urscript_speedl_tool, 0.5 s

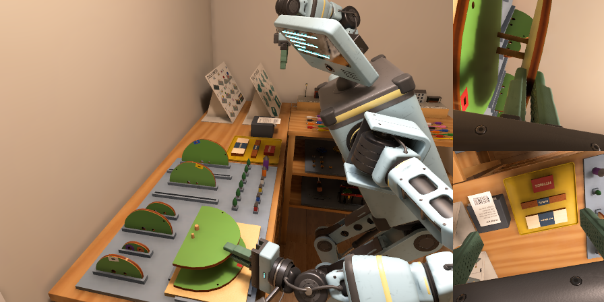R 230 240 1247, 0 100 0, -23 0 -97, 110. L -5 546 535, -83 3 55, -3 -100 2, 7. Base. Camera 635, -1 46 89, 100 2 0

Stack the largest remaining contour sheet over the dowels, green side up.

speedl(in_tool([0.000, 0.000, 0.000, 0.00, 0.00, 0.00]), a=5) # right
rq_move(0) # right
speedl(in_tool([0.000, -0.023, 0.001, 0.00, 0.00, 0.00]), a=5) # left
rq_move(255) # left
set_base([0.000, 0.000, 0.000])
